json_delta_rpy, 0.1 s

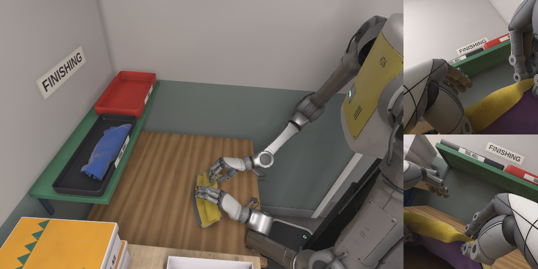R 486 37 77, 53 42 -74, 74 20 64, 2, tips 17 41 134, 24 59 136, 6 59 135, -11 54 132. L 493 139 85, 91 -6 -42, -42 -11 -90, 89, tips 10 2 134, 25 -104 136, 7 -104 135, -11 -104 131. Base. Camera 363 647 885, 22 -71 -66, -94 -33 4

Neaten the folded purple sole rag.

{"right": {"grip": 0.00}, "left": {"position": {"x": 0.3, "y": 0.7, "z": -0.9}, "rotation": {"roll": -0.2, "pitch": 0.2, "yaw": -0.2}, "grip": 0.82, "index": {"index_x": 0.0, "index_y": 1.0, "index_z": 0.0}, "ring": {"ring_x": 0.0, "ring_y": 2.6, "ring_z": 0.0}}}
